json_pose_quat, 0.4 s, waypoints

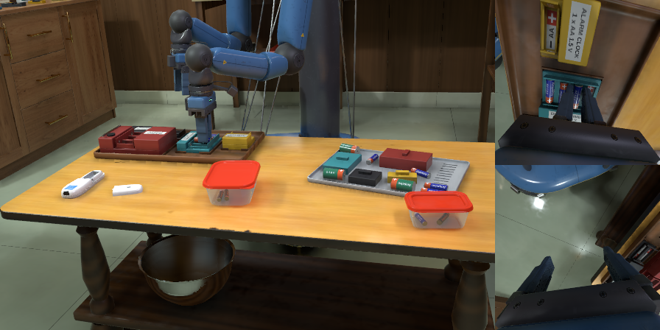R 389 -78 106, 11 5 -99, 12 99 6, 94. L 466 267 43, 2 -1 -100, 71 71 1, 19. Base. Camera 1022 1619 505, -42 -83 -36, -88 47 -6
{"right": {"position": [0.389, -0.078, 0.106], "rotation": [0.053, 0.064, 0.996, 0.027], "gripper": 0.094}, "left": {"position": [0.466, 0.267, 0.043], "rotation": [0.010, 0.384, 0.923, -0.001], "gripper": 0.019}, "base": [0.000, 0.000, 0.000]}

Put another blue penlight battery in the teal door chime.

{"right": {"position": [0.390, -0.077, 0.106], "rotation": [0.052, 0.063, 0.996, 0.026]}, "left": {"position": [0.466, 0.267, 0.049], "rotation": [0.007, 0.384, 0.923, -0.002], "gripper": 0.016}}
